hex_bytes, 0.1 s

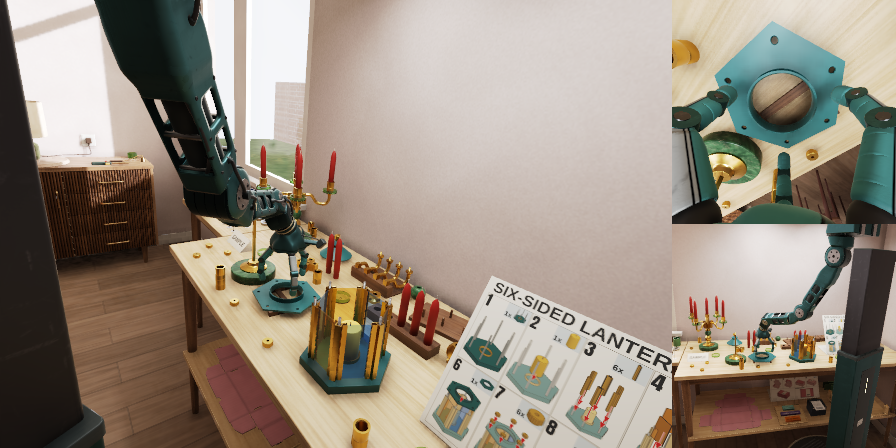R -96 476 873, 0 100 0, -60 0 -80, 116, tips 0 -66 153, 57 33 152, -57 33 153. Base. Camera 544, 3 33 95, 100 -9 0

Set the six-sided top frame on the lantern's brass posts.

8027F2869800800800379800800800800800800800800800800800800
